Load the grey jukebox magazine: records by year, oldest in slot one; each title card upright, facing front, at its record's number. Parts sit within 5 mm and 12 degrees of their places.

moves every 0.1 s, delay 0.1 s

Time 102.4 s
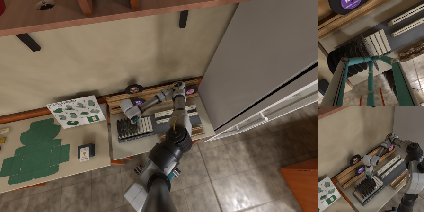C564 R451762342505600502574497433000t500495698i505504700m496501699e533687370 E451564

R500527498
R500528499
R500523499
R500517499
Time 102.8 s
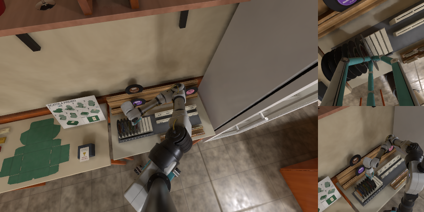C564 R451770342505600502574497432000t500495698i505504700m496501699e533690368 E451564

hold
R500504498
hold
hold
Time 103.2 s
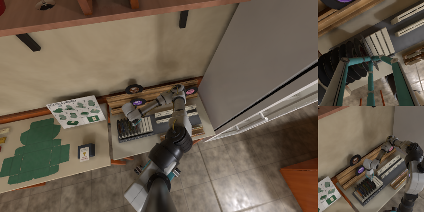C564 R451774342505600502574497433000t500495698i505504699m496501699e533692368 E451564

Rt500513495i481488491m517491492
R500500499t500504499i494496498m506497498
R500499499t500499500i501500500m499500500
R500497499t500499500i501501500m499501500
R501490499t500498500i501501500m499501500
R500481499t500498500i501501500m498501500
R499466504500503500500t500495500i505502499m495503500
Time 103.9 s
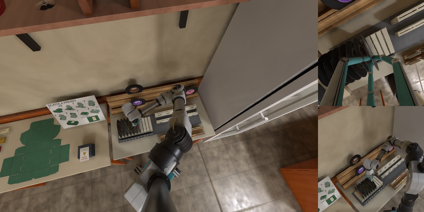C564 R451773342505600502574497433003t500493698i508506700m493503699e533692368 E451564

R499457511500507500500t500488500i510505499m490507500
R498459520500514500500t500488501i510505500m489507501
R498468527501520501500t500492501
R497479529501524501500i503501500m497502500
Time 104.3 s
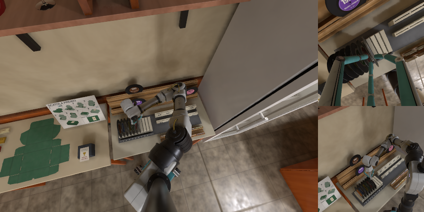C564 R450763345505600501570498428025t500481699i517510699m484509699e534687370 E451564

R497486529501526501500
R497491528501527501500
R498493527501527501500
R497494527501527501500
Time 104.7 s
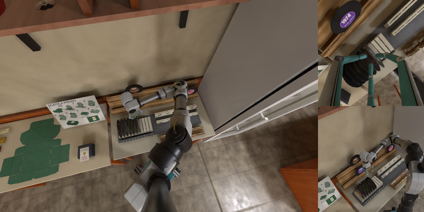C564 R449758354504600501548499413031t500478699i520511699m481511699e536684370 E451564

R497495527501527501500
R497495527501527501500
R497496528501527501500
R498496528501527501500
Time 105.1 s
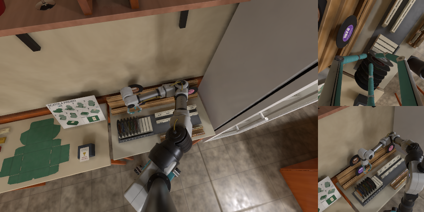C564 R448756363503600501521500402031t500478699i520511699m481511699e537683371 E451564

R497496528501527501500e503495501
R498497528501527501500
R497497528501527501500
R497498527501527501500
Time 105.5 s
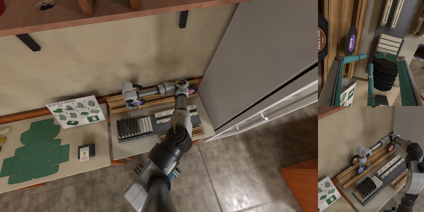C564 R447756372503600500492500400031t500478699i520511699m481511699e537682371 E451564

R497498527501527501500
R497499527501527501500
R497500528500527501500
R497501528500527501500
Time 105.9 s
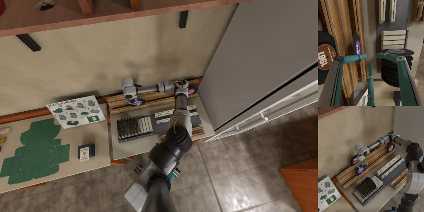C564 R446755381502600500464501407031t500478699i520511699m481511699e536682371 E451564

R497502529500526501500
R497506531501525501500
R497511532501522501500
R498515526501517501500
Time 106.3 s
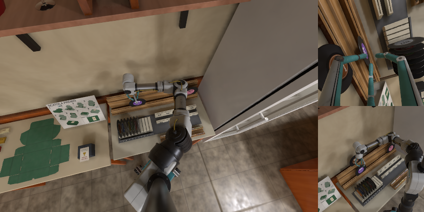C564 R445756390501600499440500420031t500478699i520511699m481511699e534683371 E451564

R498516518500511501500
R499512509
hold
hold
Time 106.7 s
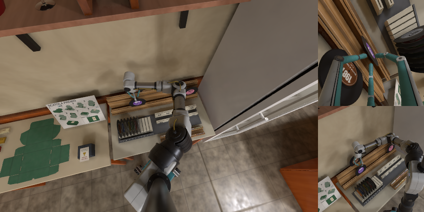C564 R444761397500600499428499430031t500478699i520511699m481511699e532685370 E451564

hold
hold
R500505499t500503500i498499500m502499500
R500510498t500505500i496498500m504498500
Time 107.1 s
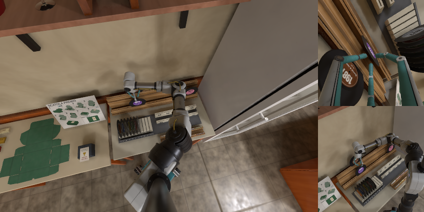C564 R444762398500600499428499431030t500479699i519511699m481511699e532685370 E451564

R500516498t500505500i496498500m504498500
R500517498t500505500i496498500m504498500
R500515498501500500500t500505500i496498500m504498500
R500511498t500505500i496498500m504498500
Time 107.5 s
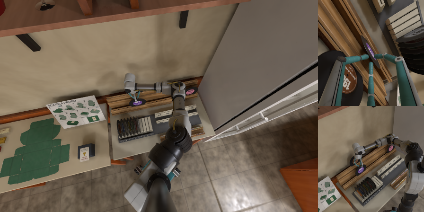C564 R444767398500600499428499431019t500485699i515509699m486508699e532687369 E451564

Rt500505500i496497500m504498500
Rt500505500i496497500m504498500
Rt500505500i496498500m504498500
Rt500505500i496498500m504497500
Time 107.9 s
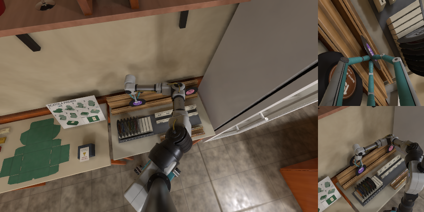C564 R444769398500600500428500431006t500492699i509505699m491505699e532688369 E451564

R500499499t500505500i496498500m504497500
Rt500499500i500499500m504497500
Rt500502499i497498499m502499499
Rt500510496i489493495m510494495
Rt500517493i480489490m518490490
Rt500520491i475486487m523487487
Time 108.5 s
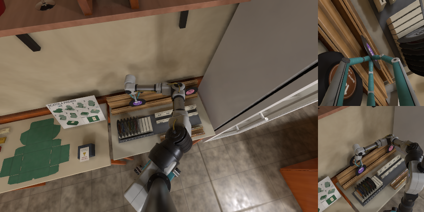C564 R444770398500600500428500431000t500495699i507504699m495503699e532688369 E451564

R500497498i476486488m523487488
R500494498
R500487498
R500478498
R500463498e502484506
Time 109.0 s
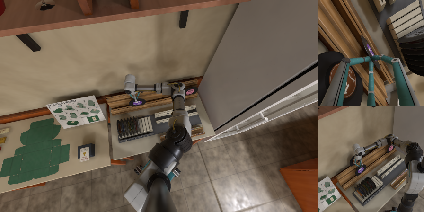C564 R444769398500600500428500431000t500497698i506504699m496503698e532688369 E451564

R501450496500499500500
R503441487500495500500
R507440475500489499500
R509447466500483499500
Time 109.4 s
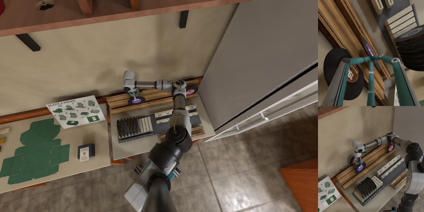C564 R444756397500600500429500430000t500497698i506504699m496503698e533682371 E451564

R510455464500478499500
R509465464499476499500
R509469465499474499500
R508473465499474499500
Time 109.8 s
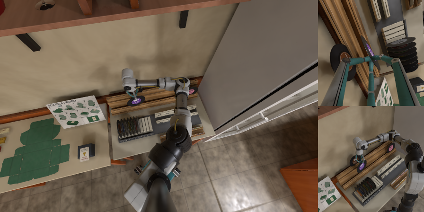C564 R447741387500600501444501417000t500497698i506504699m496503698e537677372 E451564

R509474465500474499500
R509475465500474499500
R509476464500474499500
R509478463499474499500
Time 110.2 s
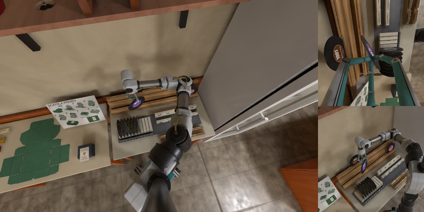C564 R450733377501600501469501405000t500497698i506504699m496503698e540674372 E451564

R509480462499474499500
R510482461499474499500
R510485460500474499500
R510490459499474499500
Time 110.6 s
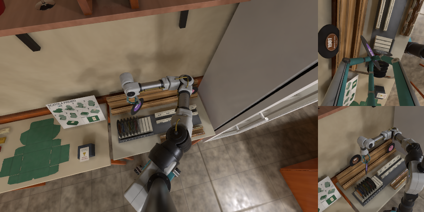C564 R453727366501600501496501400000t500497698i506504699m496503698e541672372 E451564

R510497459499474499500
R510507462499474499500
R509517465499474499500
R507525471499474499500
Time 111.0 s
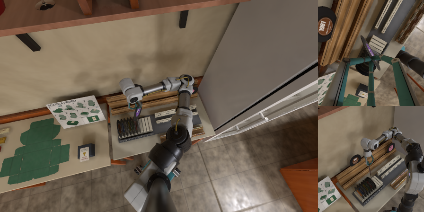C564 R456726354502600501524500403000t500497698i506504699m496503698e542672372 E451564

R505532477499474499500e507508497
R504538482499475499500e507511496
R503543487499475499500
R502548490499478500500
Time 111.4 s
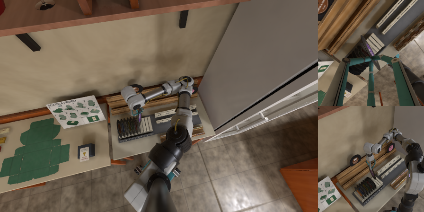C564 R458735347503600500550499413000t500497698i506504699m496503698e542675372 E451564

R502550493500481500500
R501543495500487500500
R501533496
R500522498
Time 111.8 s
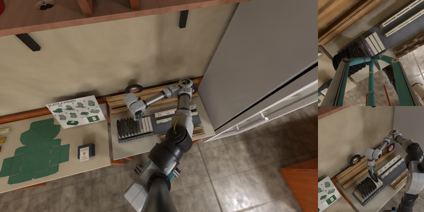C564 R458750345504600500567498426000t500497698i506504699m496503698e543681370 E451564

R500514498
R500509498
R500505498
R500504498
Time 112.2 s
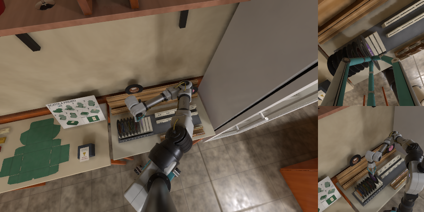C564 R458756344504600500569498428000t500497698i506504699m496503698e543683369 E451564

hold
hold
R500500499
hold
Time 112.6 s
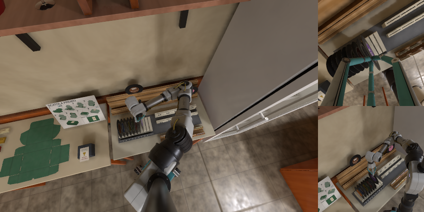C564 R458757344504600500569498428000t500497698i506504699m496503698e543684369 E451564

hold
hold
R498501498500499501500
R497502498
R497503498
